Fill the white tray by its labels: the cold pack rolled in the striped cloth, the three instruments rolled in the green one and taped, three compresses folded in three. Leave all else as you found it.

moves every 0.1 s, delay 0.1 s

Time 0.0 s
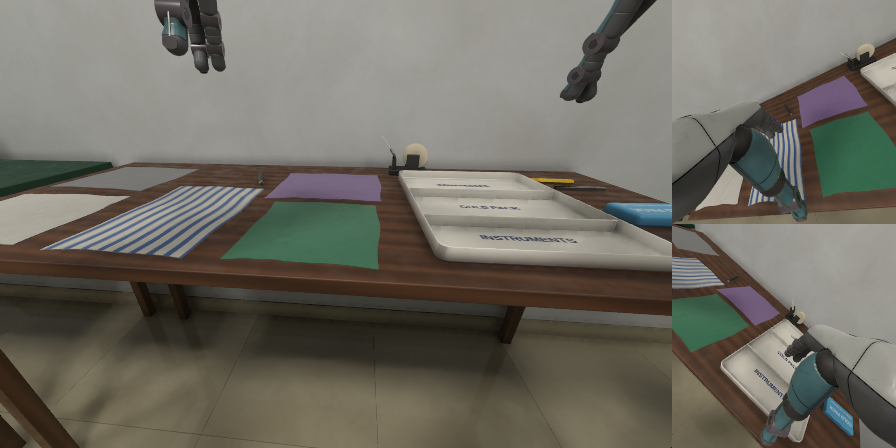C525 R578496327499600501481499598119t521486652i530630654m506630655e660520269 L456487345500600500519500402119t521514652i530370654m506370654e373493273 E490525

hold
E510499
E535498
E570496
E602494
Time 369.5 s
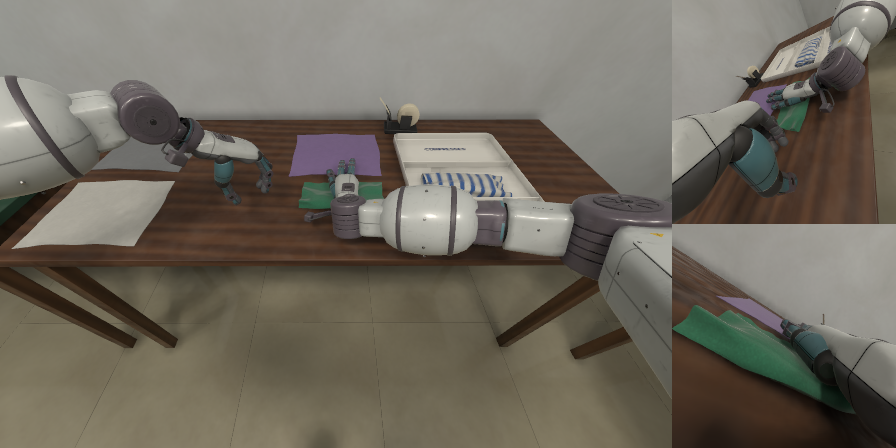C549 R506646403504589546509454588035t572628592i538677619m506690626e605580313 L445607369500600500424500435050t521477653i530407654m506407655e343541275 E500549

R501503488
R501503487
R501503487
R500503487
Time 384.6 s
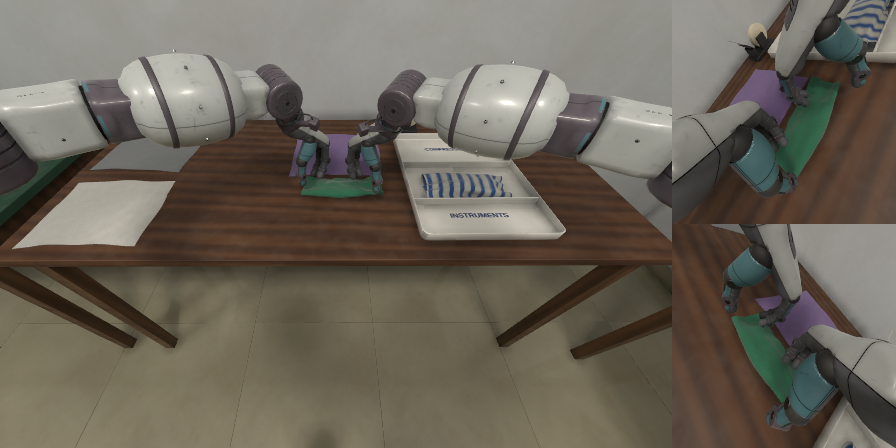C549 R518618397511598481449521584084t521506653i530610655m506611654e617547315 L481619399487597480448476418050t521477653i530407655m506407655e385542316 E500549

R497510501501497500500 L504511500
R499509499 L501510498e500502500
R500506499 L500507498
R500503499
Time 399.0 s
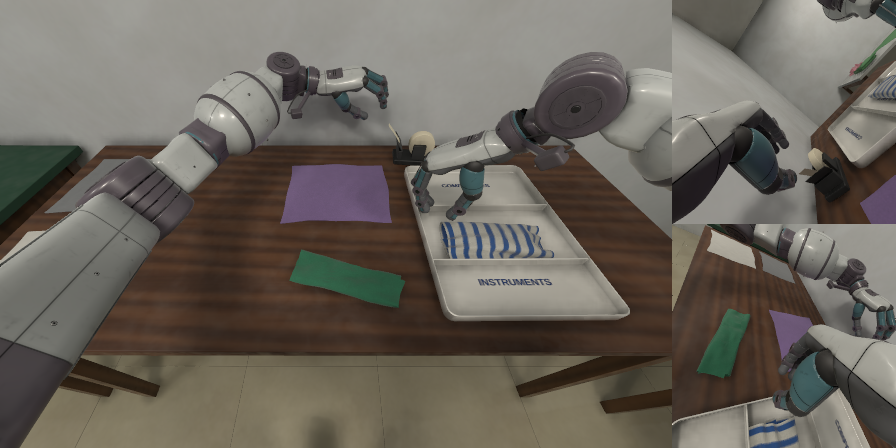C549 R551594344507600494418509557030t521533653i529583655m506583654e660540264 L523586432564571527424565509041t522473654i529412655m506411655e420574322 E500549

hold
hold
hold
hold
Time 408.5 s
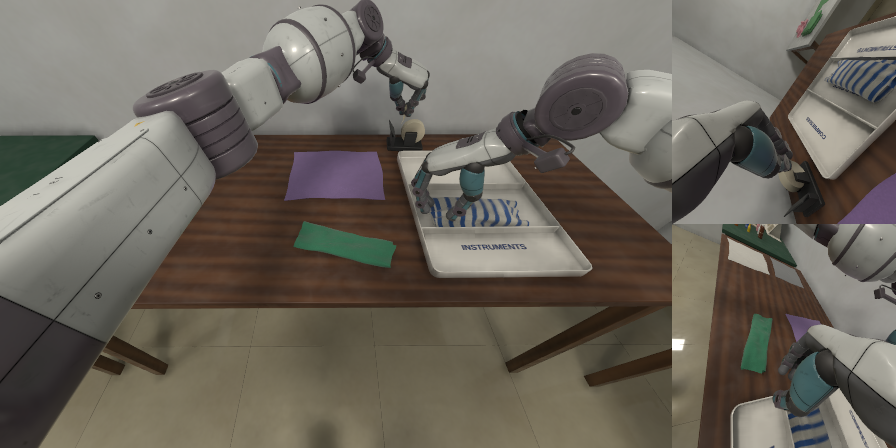C548 R551593344507600495418508557030t521533653i529583655m506583654e660540266 L548587438518592534402514512000t520450654i529436655m506442652e452546333 E500549

hold
hold
hold
hold
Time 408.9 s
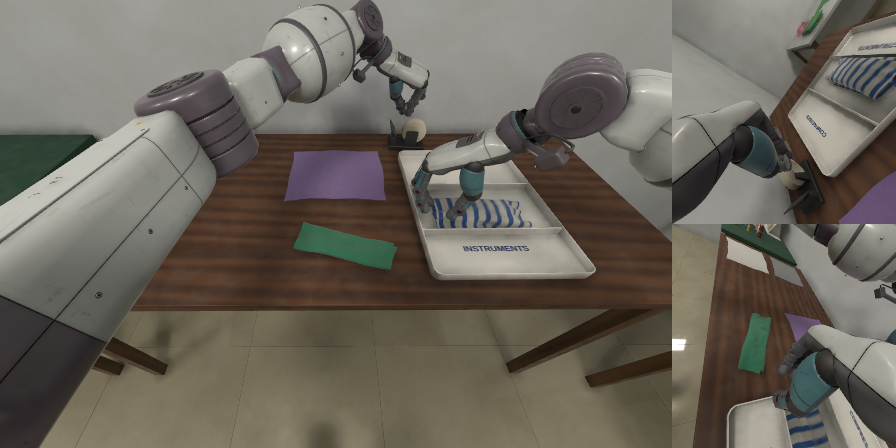C549 R551594344507600494418509557030t521533653i529583655m506583654e660540266 L548588437518593533402515513000t520450654i529436655m506442652e453546333 E500549

hold
hold
hold
hold
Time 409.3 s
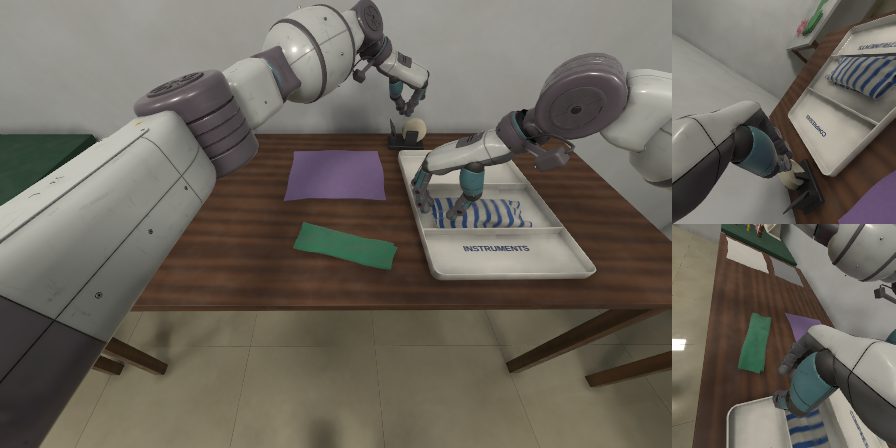C549 R551594344507600494418509557030t521533653i529583655m506583654e660540266 L548588437518593533402515512000t520450654i529436655m506442652e453546332 E500549

hold
hold
L494499497501498499500
R499500502 L488497493501495498500
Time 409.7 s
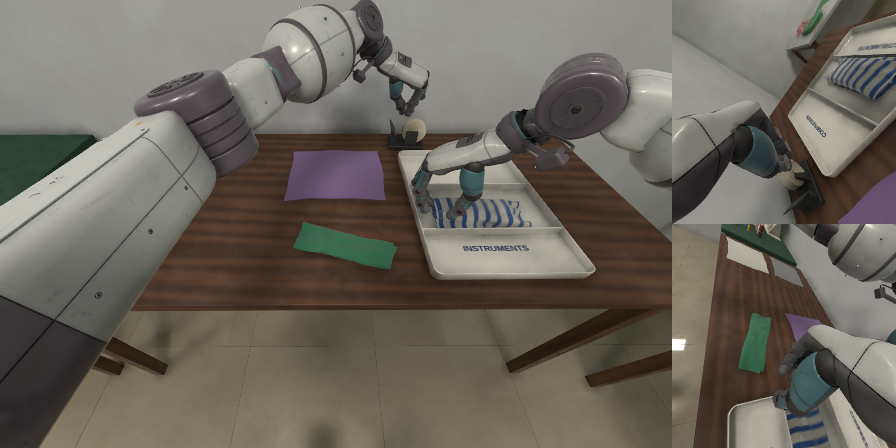C549 R551594344507600494418509557030t521533653i529583655m506583654e660540266 L548588437518592534402515512000t520450654i529436655m506442652e453546333 E500549

R498500503500499500500 L479495488502492496500
R497500504 L474493483503491495500
R497500505 L470494479504489494500
R497500506500499500500 L470494476504488494500e431498488
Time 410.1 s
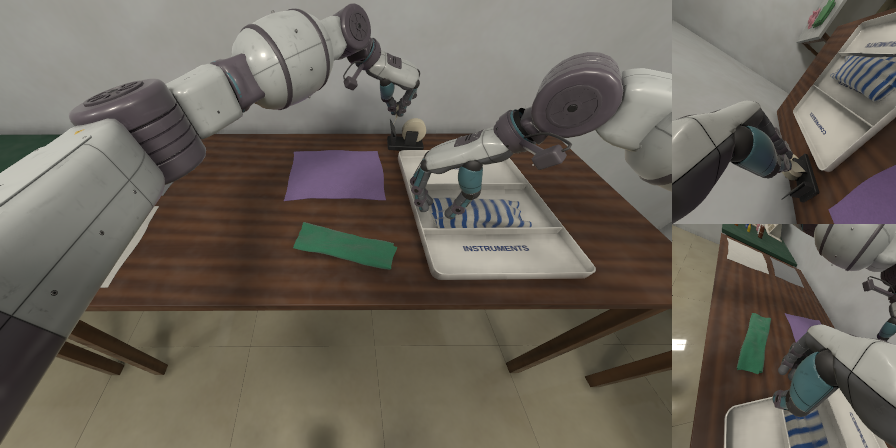C549 R551594345507600494418509556030t521533653i529583655m506583654e660540267 L541586433518591538402518503000t520450654i529436655m506443652e433548332 E500549

R497500506 L470495474503488493500e435493485
R496500506501499499500 L470495473503488493500e440489483
R496500506501499499500 L470498473504487493500
R495500507 L472499473504487493500
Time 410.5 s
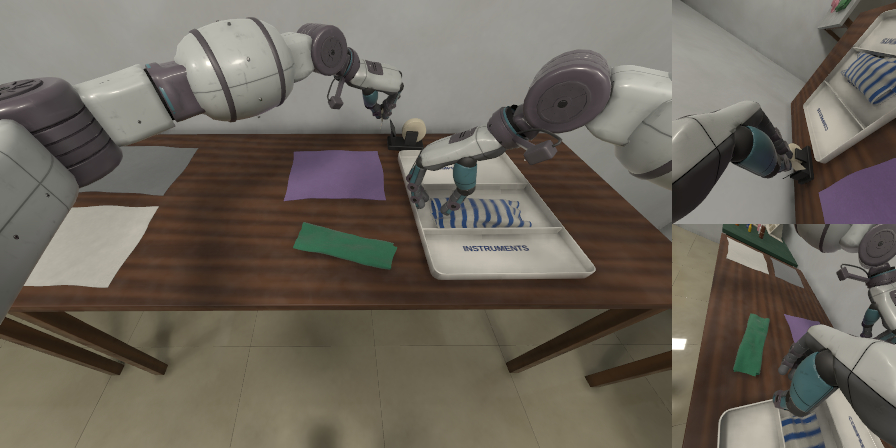C549 R549594348507600495417509555030t521533653i529583655m506583654e658540269 L527583421518586548405528485000t520450654i529436655m506443652e406546326 E500549

R495500507500499500500 L473499472503488493500
R495501507500498500500 L474500471503488494500
R495501508500498500500 L474502470503487494500
R494501509500498500500 L474504470504487493500
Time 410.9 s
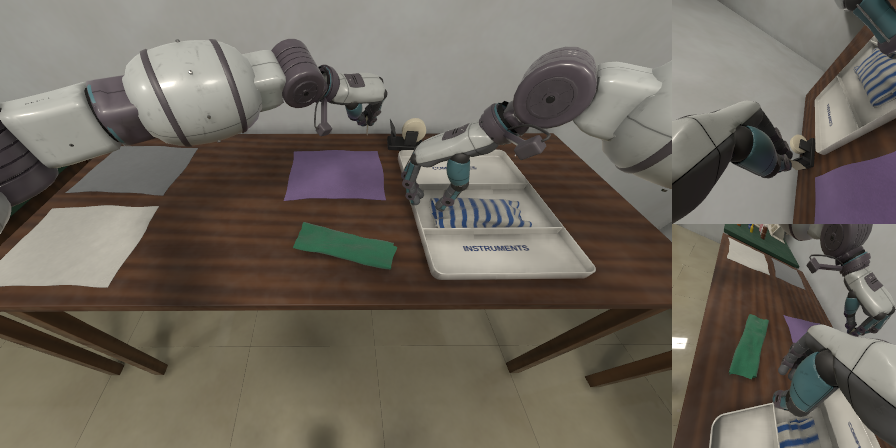C549 R547594350507600495416509554030t521533653i529583655m506583654e656540273 L517582411517582555411537473000t520450654i529436655m506443652e387547317 E500549

R493501509500498500500 L473504469504487493500
R492502509500498500500 L473505467504487494500
R492502510500498500500 L474506466504487494500
R491503510500498500500 L475508465504487494500
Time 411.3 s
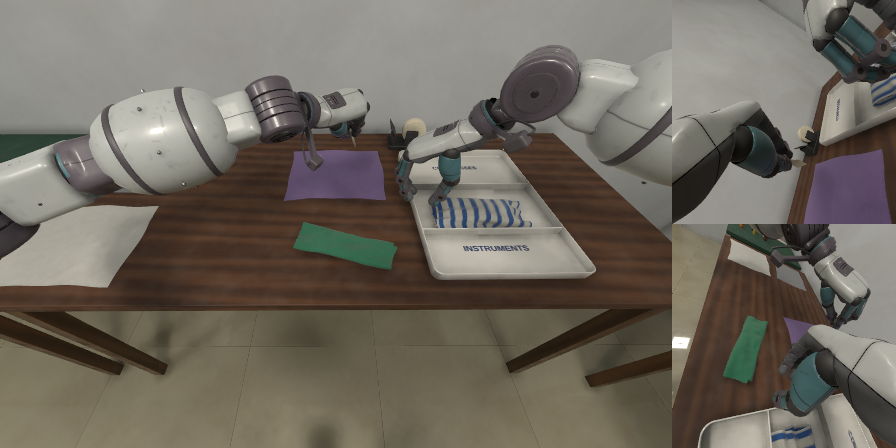C549 R544594354507600496414509551030t521533653i529583655m506583654e654541277 L505584396514577563423548458000t520450654i529435655m506443652e374564306 E500549

R491503510500498500500 L476509465504487494500
R490503510500498500500 L477510466504487494500
R489503510501498500500e491498513 L480511466504487494500e490533473
R488504510501498500500 L482512466504486494500e493531475
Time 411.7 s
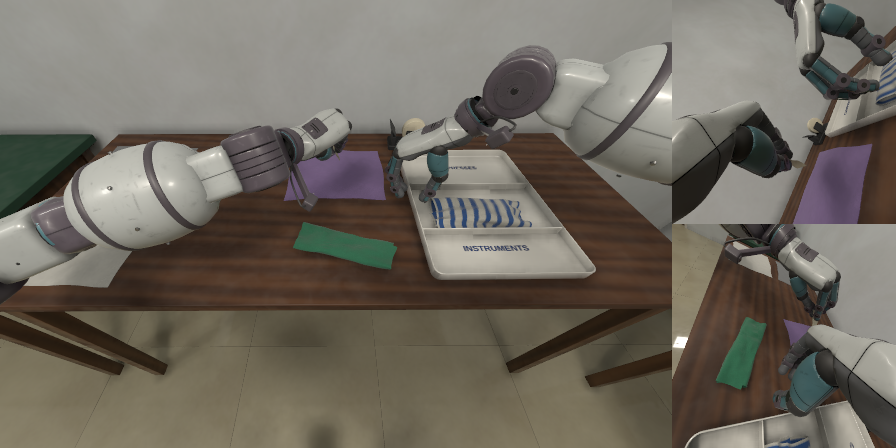C549 R540596359507600495413509548030t521533653i529583655m506583654e650542282 L495586382509572569436558449000t520450654i529435655m507443651e367579293 E500549

R487504509500497500500 L486512466504486494500e498532478
R487506508499497499500 L488514468504486494500e502534479
R485508508500496499500 L490517469504487494500e506535480
R482510508500495498500 L491521470504487495500e509536480
